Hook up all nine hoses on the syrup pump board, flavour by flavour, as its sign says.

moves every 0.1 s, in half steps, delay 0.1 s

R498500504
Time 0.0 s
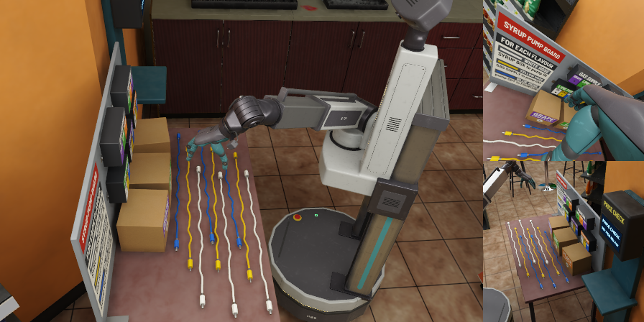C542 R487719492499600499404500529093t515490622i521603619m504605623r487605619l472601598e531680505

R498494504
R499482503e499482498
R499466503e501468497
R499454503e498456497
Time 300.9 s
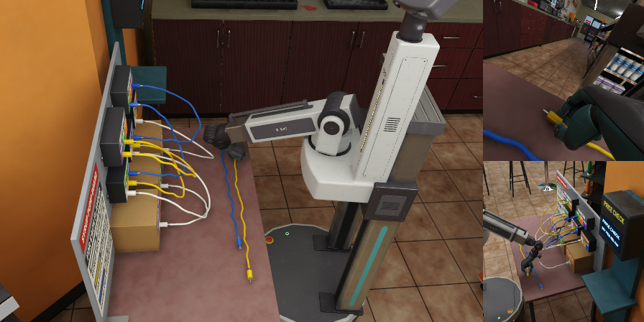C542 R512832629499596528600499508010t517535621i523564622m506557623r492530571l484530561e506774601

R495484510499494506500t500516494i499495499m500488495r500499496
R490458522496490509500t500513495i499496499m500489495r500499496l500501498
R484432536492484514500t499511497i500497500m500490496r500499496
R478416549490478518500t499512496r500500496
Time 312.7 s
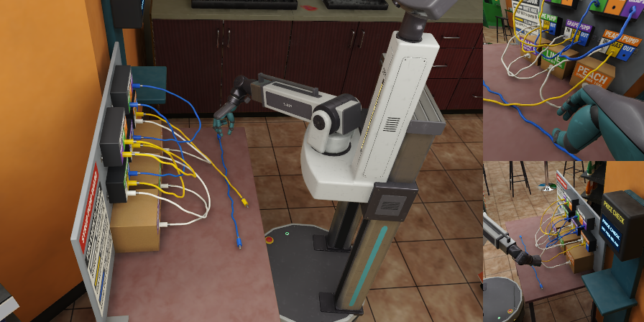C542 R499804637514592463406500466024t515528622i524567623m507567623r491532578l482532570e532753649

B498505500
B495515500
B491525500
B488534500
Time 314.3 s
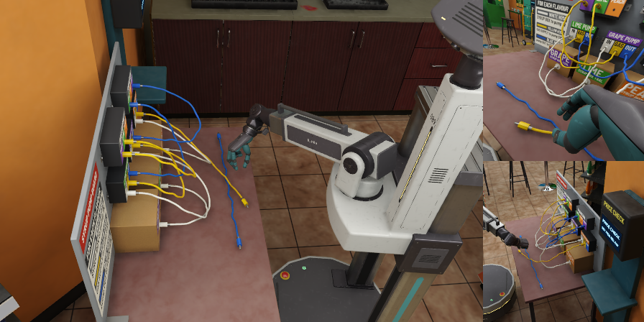C542 R517804583514592463406501467024t515528622i524567623m507567623r491532578l482532570e549753595

hold
hold
R500504493501496502500
R502510487503492505500
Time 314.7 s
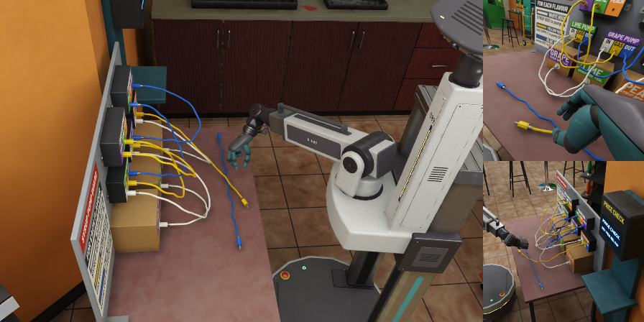C542 R517805583514592463406500466024t515528622i524567623m507567623r491532578l482532570e549754595

R502520477504488510500
R503528467506482513500
R502534461507478515500
R503538460506478517500
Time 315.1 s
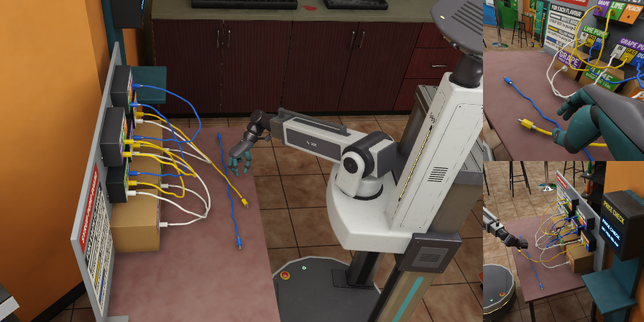C542 R517811576510594468412493454024t515528622i524567623m507567623r491532578l482532570e550759590

R503544460504480514500
R502546461503484508500
R499538472499490503500
R500526486497496499500
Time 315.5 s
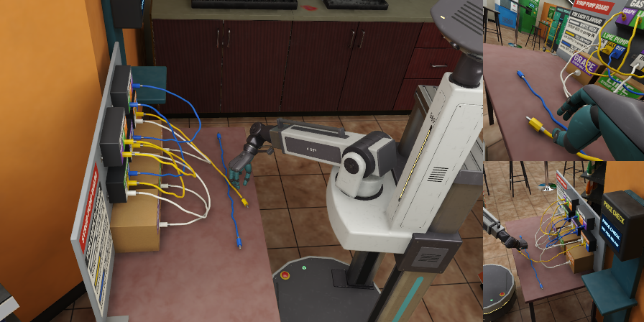C542 R518819569506596471418488444024t515528622i524567623m507567623r491532578l482532570e551765585

hold
R499504498499500498500
hold
hold
R502502496500504500500
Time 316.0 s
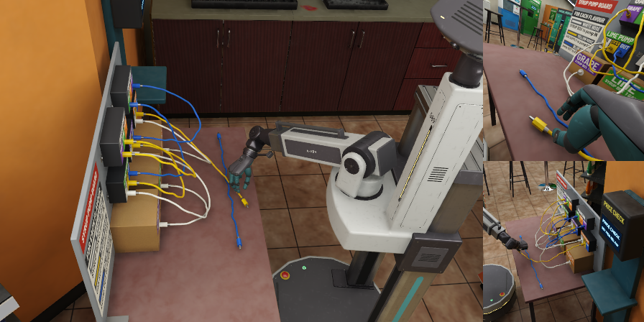C542 R518822568507595470419488443024t515528622i524567623m507567623r491532578l482532570e550768584

R505504490500510500500
R512510481500518500500
R516516476502522499500
R514522482502516499500
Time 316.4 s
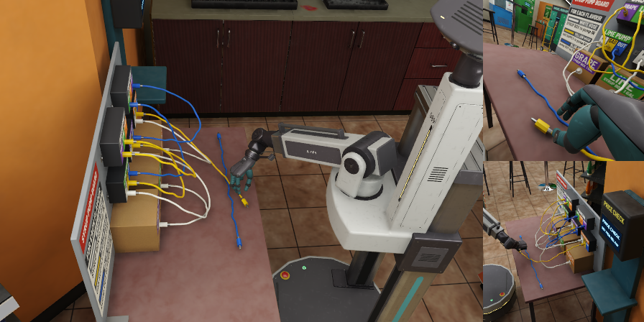C542 R520823565504595470413488451024t515528622i524567623m507567623r491532578l482532570e556769579

R507526489500510500500
R502530496
R500528500
R498524501
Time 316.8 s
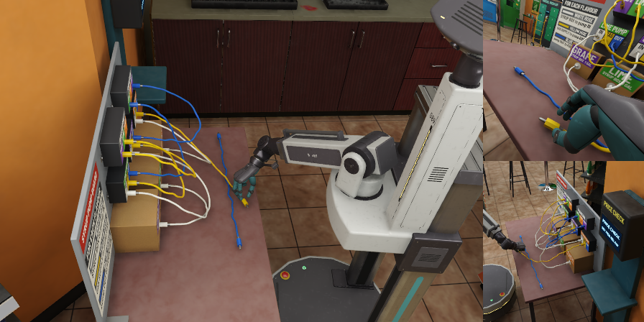C542 R522829563502595469410488457024t515528622i524567623m507567623r491532578l482532570e558774577

R500520500
R501512502
hold
hold
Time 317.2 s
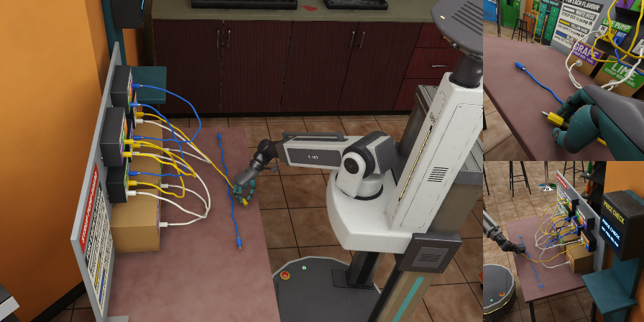C542 R523832563502595470410488457023t516529622i524567623m507567623r491532578l482532570e559776577

R497502499
Rt499500501i500497500m500498500
Rt499504501i500494500m500495500
Rt499504500i500493499m500495500
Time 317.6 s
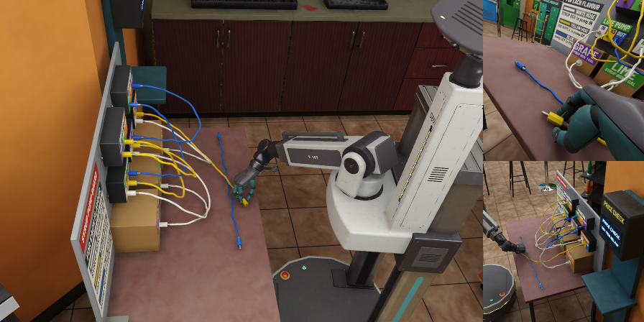C542 R523832563502595470410489457020t516530622i524565623m507565623r491532578l482532570e558776577

Rt499505500i500494499m500494500
Rt499505500i500495499m500494500
Rt499500500i500502501m500494500
Rt500504498i499499500m500498499
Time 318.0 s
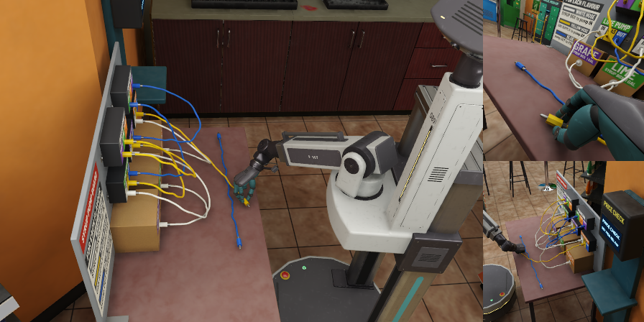C542 R523832563502595470410489457013t516532623i524561622m507559624r491532578l482532570e558776577

Rt500511496i499496499m499496497r501499497l501499498
Rt501518493i498492498m499493496r501499496l501499496
Rt501518493i499491498m499491496l502499496
Rt501518493r500499496l502500496
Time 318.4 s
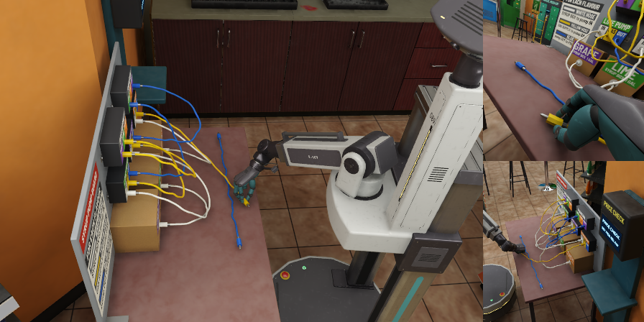C542 R523833563502595470410489457011t516534622i524561623m506559623r492531576l482531567e558776577

Rr500499496l502500496
Ri498491497m500491496r500499496l501499496
Rt501518493m500490496r500499496l501499496
Rr500499496l500499496
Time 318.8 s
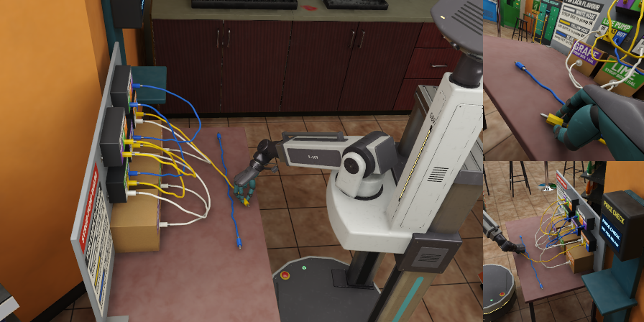C542 R523833563502595470410488457011t516534622i524560622m507559623r492530571l484531562e558776577

R497500499t501513496i499493499m499493498r500499496
R490486499500498500500r500499496l500500498
R483468499498496501500m499493497r500499496l500501498
R468442498497494499500r500500496
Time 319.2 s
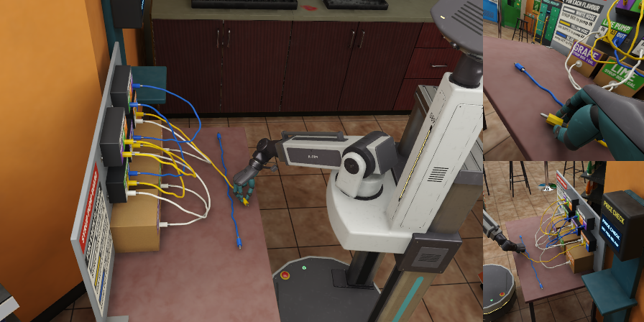C542 R521829563502595469411488456011t516533622i524560622m506558623r492528567l483530558e557774577

R456420497498494497500
R447408498500496496500t501515495i499493498m500492497r500500497
R443406500503500493500t501517494i499492498m500492496r500500497
R440408506505508490500t501519493i498491498m500491496
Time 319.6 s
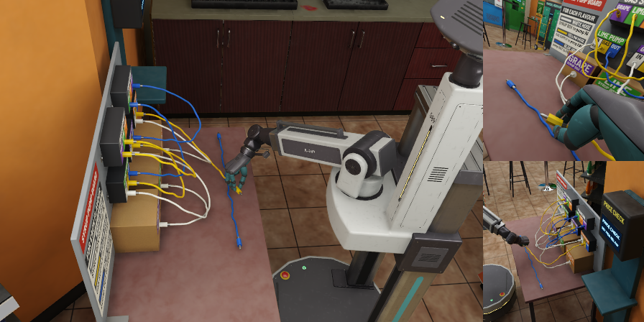C542 R510810562507595470412492453011t516534622i524560622m506558623r492528565l483531557e547757577

R437412513507516489500t501520492i498490497m499490495
R442424520508524486500
R447438524508530486500
R450450526508534486500
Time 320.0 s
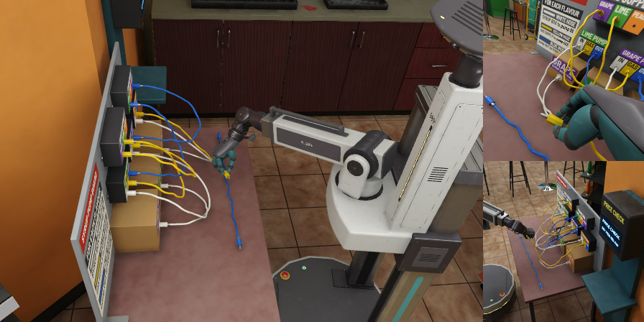C542 R498793566513596474405504468010t516534622i524560622m506558623r492528564l483531557e536741576

R456458527506536487500
R460464527505536490500
R464468525504536491500
R465470524504536491500
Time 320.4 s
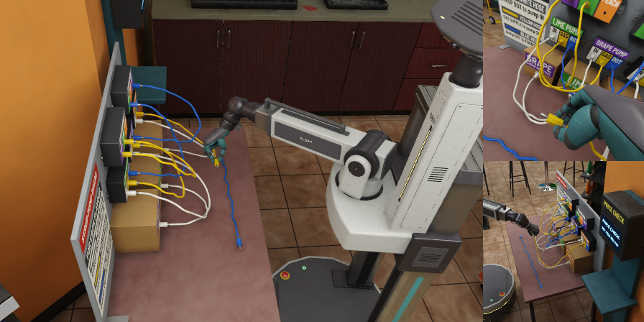C542 R490784572514595473401514496010t516534622i524560622m506558623r492528564l483531557e530732575

R464472522503538493500t501518493i499491498m500491496
R466472521503538493500t502520492i498490497m500490495
R467474518503536493500
R466474517502538496500i498490497
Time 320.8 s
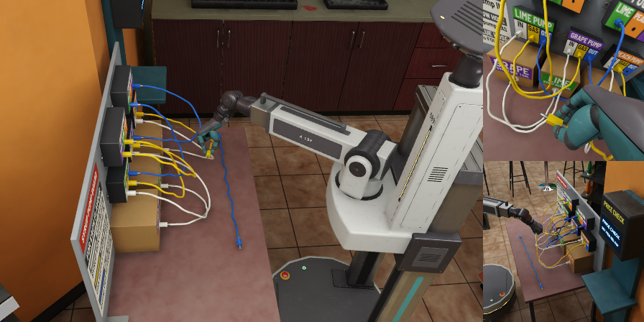C542 R482778577512595471405519524010t516534622i523560622m507558623r492528564l483531557e524726574

R466474514502538499500
R467472511502538499500
R468472508502538499500
R465472505501538502500
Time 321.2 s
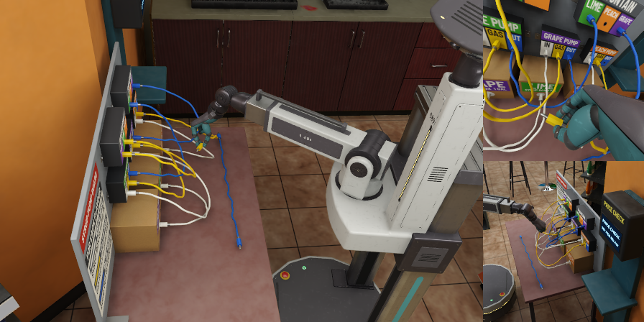C542 R475772579504595470416520550010t516534622i524560622m507558623r492528564l483531557e520720570

R465470501502538503500
R465470496503538505500
R464468492501536506500
R464468487501536506500
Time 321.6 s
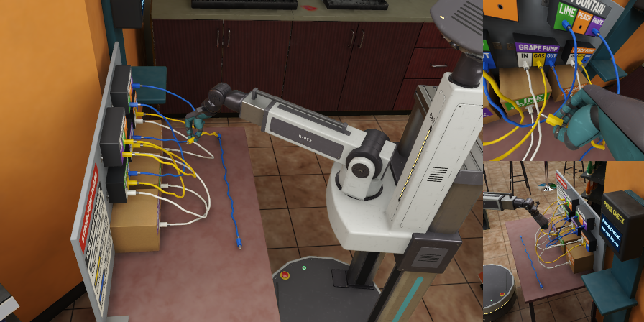C542 R468766579494595471431517570010t516534622i524560622m507558623r492528564l483531557e516717566

R462468481501538509500
R461464475502538511500
R456462471502536511500
R451462467502536511500
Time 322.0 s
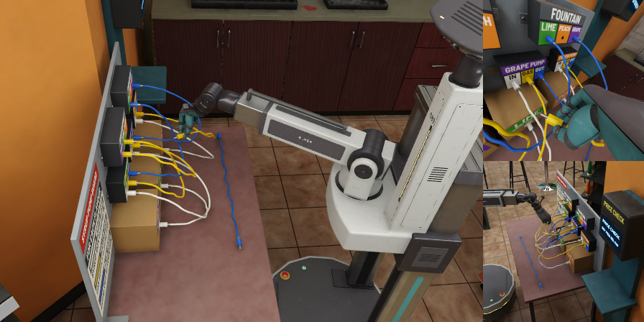C542 R458757574478594476455512588010t516534622i524560622m507558623r492528564l483531557e508711553

R445458461502536511500
R437456455500536507500
R426454449498536501500
R419458454498532489500
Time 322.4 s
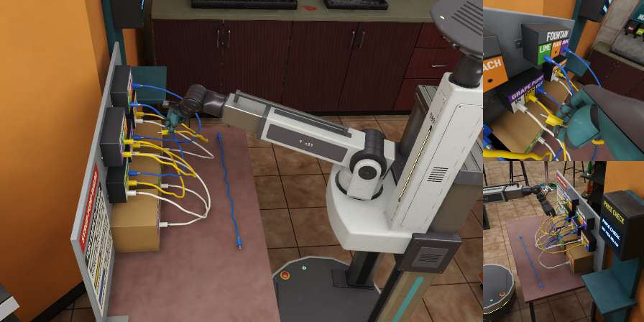C542 R444747564468593484480510598010t516534622i524560622m507558623r492528564l483531557e493703540

R422464461497526480500
R442476475498516482500
R465488489499508487500
R485496498497502492500
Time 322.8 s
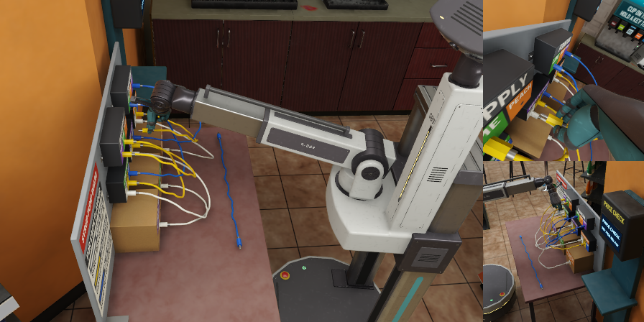C542 R432741558477597487496512599010t516534622i524560622m507558623r492528564l483531557e472696533

Rt501514495i499493498m499493497
R501500502
hold
hold
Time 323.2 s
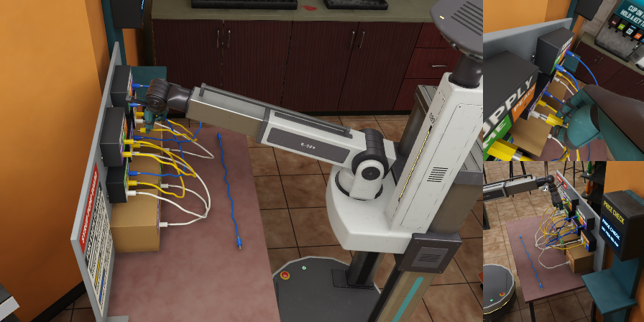C542 R431741558478597486496513599011t516534622i524560622m506559623r492528564l483531557e471695534

hold
hold
R499500503
hold
R501500502
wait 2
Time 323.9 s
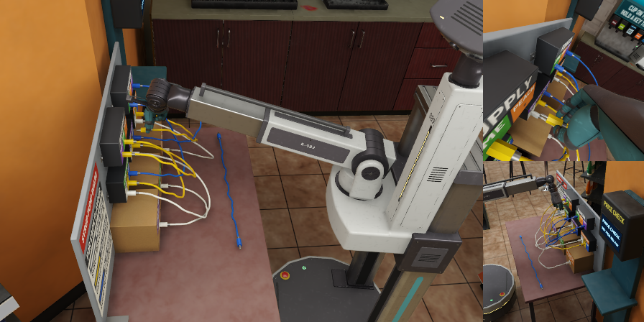C542 R432741558478597486496513599011t516534622i524560622m506559623r492528564l483531557e471695534

R487500501
R476500499500502500500
R467498497500504500500
R466498498
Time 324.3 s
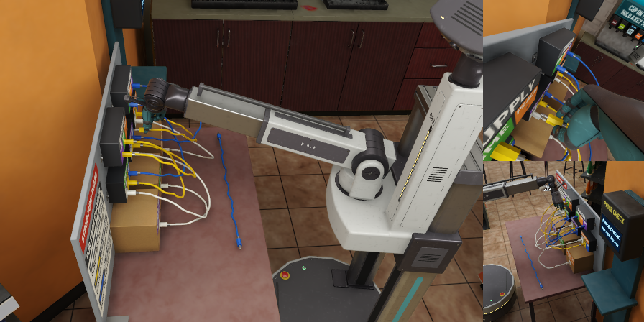C542 R428741558478597486497513599011t516534622i524560622m506559623r492528564l483531557e467695533

R468498498
R476500499
R483500499
R486498500
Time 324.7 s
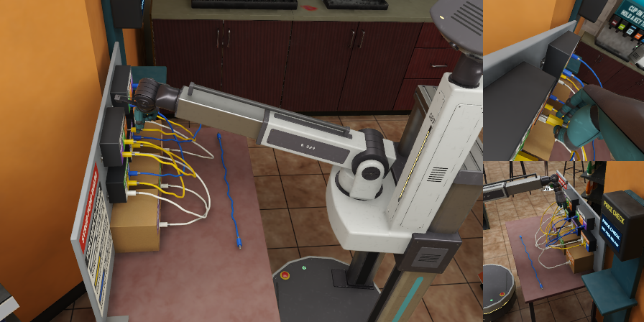C542 R422741557478597486497513599011t515534622i524560622m506559623r492528564l483531557e461695533

hold
R496500500t502516494i498492498m500491496
Rt502518494i498491498m500490496
Rt503519492i498490497m499489495
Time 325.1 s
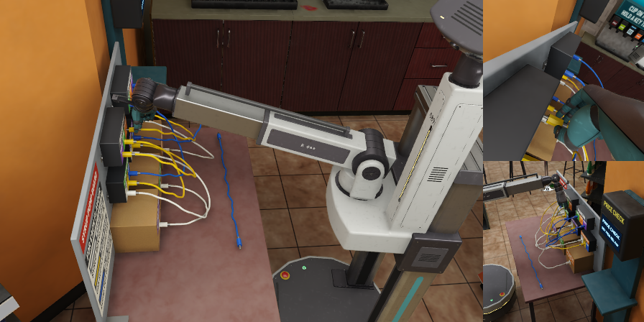C542 R421741557478597486497513599011t515534622i524560622m506559624r492528564l483531557e460695533

R497500499499500503500t503523491i498488497m499487494
R494500499500500504500t505533483i497482494m498481490r499501499
R492500498500502507500t506534481i497481493m499480489
R488500496t506534481i497481493
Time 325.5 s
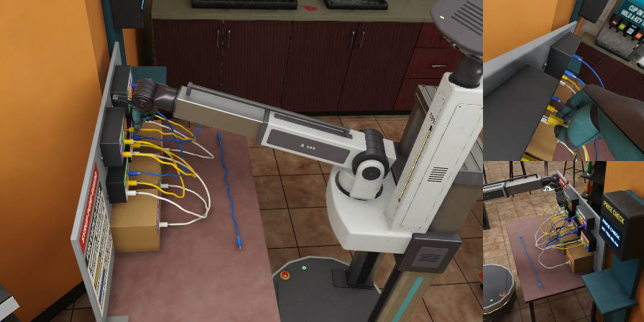C542 R421741557477596487497513599010t514535622i523560622m507559624r492529564l483531556e461695533

R485500495500500504500
R481500496
R478502495
R477504493
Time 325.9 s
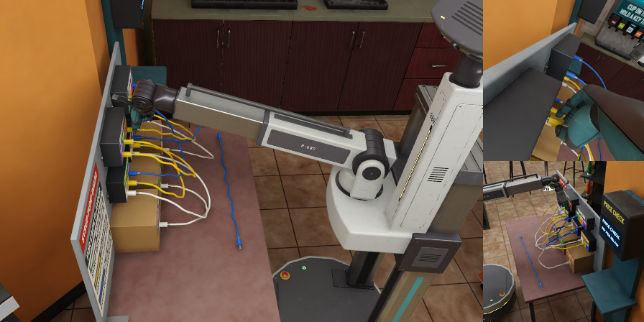C542 R419741557473596487498513599009t512536621i524559622m504560624r492529564l483531557e460696532

R476504491
hold
hold
hold
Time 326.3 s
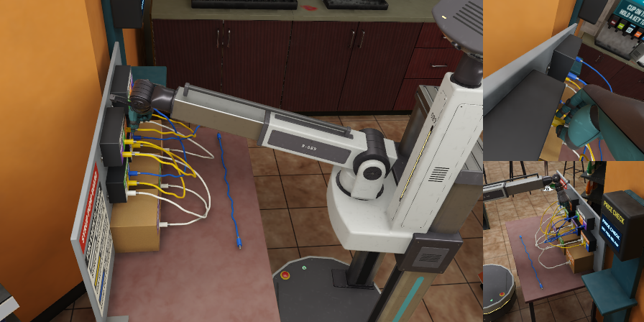C542 R418740557474596487499513599008t511536621i525559622m503560624r492529564l483531557e458695532

hold
hold
R490504495t508530484i496483494m502481490r500500498
R496504498t507528487i496484495m502482492
